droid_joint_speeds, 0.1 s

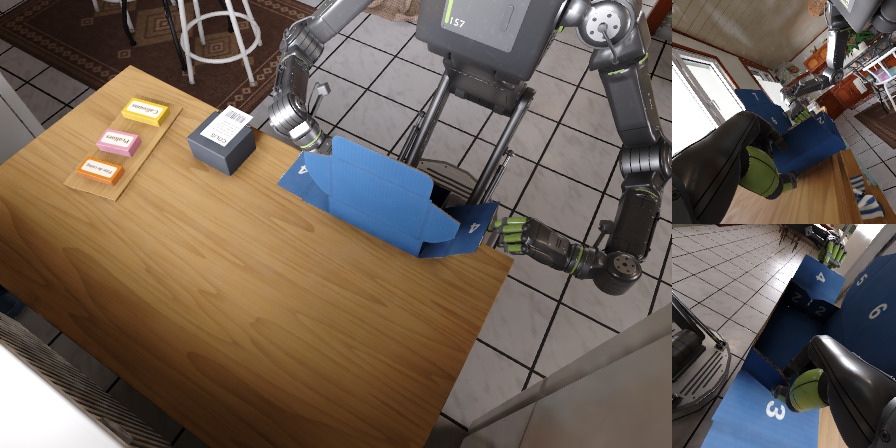R joints 35 34 -36 94 83 -90 -48, 406 -135 42, -19 1 -98, 1 100 1, 0, tips 16 37 124, 17 51 125, 6 45 62, -10 43 56, -22 41 51. L joints 10 43 -5 82 128 -86 -89, 398 240 86, 7 -74 -67, -7 67 -74, 19, tips 15 -23 124, 15 -71 125, 6 -43 74, -10 -40 66, -22 -39 59. Torso joints 403. Base. Camera 981 212 918, -44 -28 -85, -54 84 0

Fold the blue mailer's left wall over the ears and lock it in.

[0.00, 0.00, 0.00, 0.00, 0.00, 0.00, 0.00, 0.99, 0.000, 0.000, 0.000, 0.000, 0.000, 0.000, 0.000, 0.000, 0.000, 0.000, 0.000, 0.000, 0.000, 0.000, 0.000, 0.02, -0.18, -0.25, 0.39, -0.19, 0.45, 0.20, 0.80, 0.000, 0.000, 0.000, 0.000, 0.000, 0.000, 0.000, 0.000, 0.000, 0.000, 0.000, 0.000, 0.000, 0.000, 0.000, -0.001, 0.000, 0.000, 0.00]
